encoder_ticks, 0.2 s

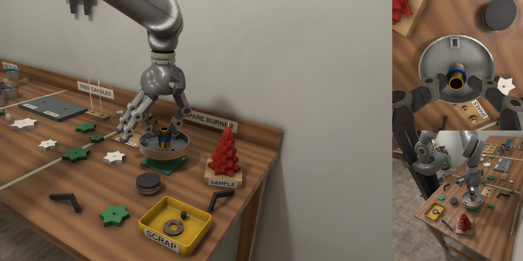R joints -34 39 -61 105 20 70 148, 578 -107 911, 0 0 -100, -87 49 0, 30, tips 0 -28 175, 30 111 167, 0 26 178, -30 112 167. Torso joints 685. Camera 65 -576 1239, 74 52 -43, 59 -80 5
1662,2494,1359,3242,2275,2846,3727,30,0,-28,175,30,111,167,0,26,178,-30,112,167,685

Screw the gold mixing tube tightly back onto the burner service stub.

1714,2447,1440,3241,2218,2808,3482,31,0,-29,176,30,121,160,0,25,178,-30,122,159,685
